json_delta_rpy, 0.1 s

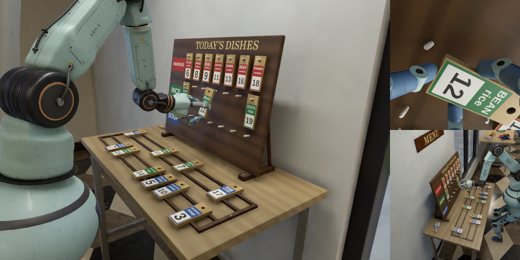R 535 176 963, 96 1 -29, 29 -10 95, 48, tips 0 -29 145, 29 17 146, -29 17 146. Base. Camera -85 -668 1201, 54 79 -29, 82 -57 1

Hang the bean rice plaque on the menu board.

{"arm": {"position": {"x": 2.7, "y": 1.9, "z": 0.0}, "rotation": {"roll": -1.4, "pitch": -1.0, "yaw": 0.1}, "grip": 0.24}}
